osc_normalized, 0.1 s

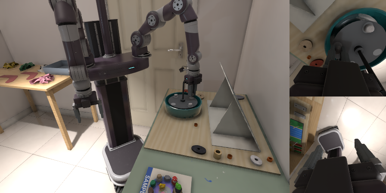R 346 -237 935, 0 0 -100, -17 -98 0, 94. L 372 362 901, 0 0 -100, -1 -100 0, 17. Base. Camera 1044 -270 1367, -80 37 -47, 45 89 -6

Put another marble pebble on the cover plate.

[0.000, 0.000, 0.000, 0.000, 0.000, 0.000, -1.00, 0.000, 0.000, 0.000, 0.003, -0.003, 0.006, 0.99, 0.000, 0.000, 0.000]
